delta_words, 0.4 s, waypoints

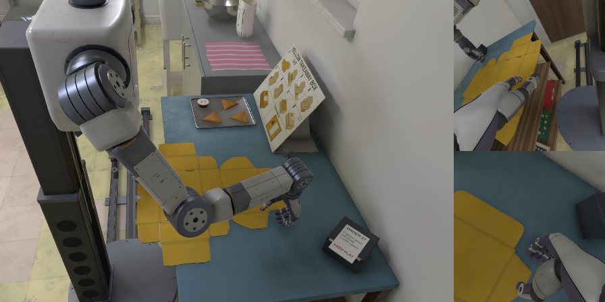R 215 909 741, -58 81 8, 81 57 13, 52, tips 15 13 124, 21 80 125, 4 80 125, -12 81 122, -27 83 109. L -291 932 912, 0 100 0, -76 0 66, 39, tips 71 -90 83, 26 -139 101, 4 -148 107, -16 -136 106, -38 -114 94. Base. Camera 1761, 5 67 74, 100 -8 0

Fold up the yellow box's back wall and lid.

R right 0t500500500i500500500m500501500r500500500l500500500 L down 10 close 10t485487493i501496496m500495495r499491491l498491491 B500500500
